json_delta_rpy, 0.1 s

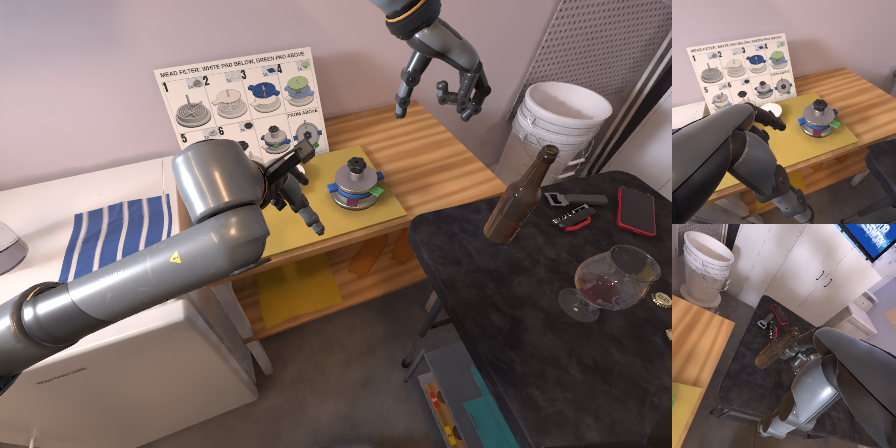R 563 -198 368, 0 0 -100, -4 -100 0, 83, tips 17 -3 123, 28 96 125, 6 97 125, -13 40 67. L 497 10 243, 7 -50 -86, -96 -27 8, 71, tips 17 13 122, 29 -105 123, 6 -44 75, -13 -40 67. Base. Head -5 50. Camera 127 -7 627, 64 -6 -77, -9 -100 0

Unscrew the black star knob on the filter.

{"right": {"position": {"x": 0.5, "y": -0.4, "z": -0.4}}, "base": {"forward": 25.6, "left": 0.2, "turn_left": 1.3}}
